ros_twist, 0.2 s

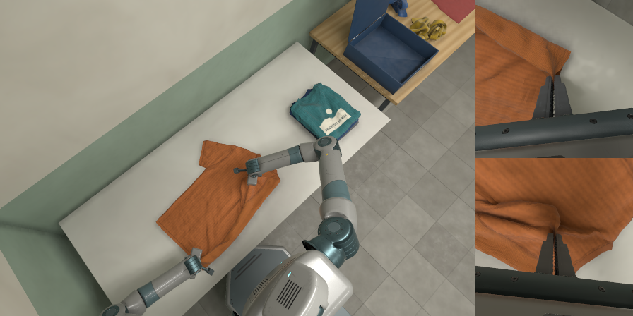R 515 -314 853, 6 -8 -99, 64 -76 11, 4. L 392 193 853, 12 0 -99, -55 83 -7, 4. Base. Camera 220 53 2425, 26 -23 -94, -67 -74 -1

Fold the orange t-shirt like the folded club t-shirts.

right_twist: {linear: {x: 0.013, y: 0.002, z: -0.035}, angular: {x: 0.00, y: 0.00, z: 0.00}}
right_gripper: {position: 0.006}
left_twist: {linear: {x: 0.032, y: -0.001, z: -0.042}, angular: {x: 0.02, y: 0.08, z: 0.02}}
left_gripper: {position: 0.000}
cmd_vel: {linear: {x: 0.000, y: 0.000}, angular: {z: 0.00}}
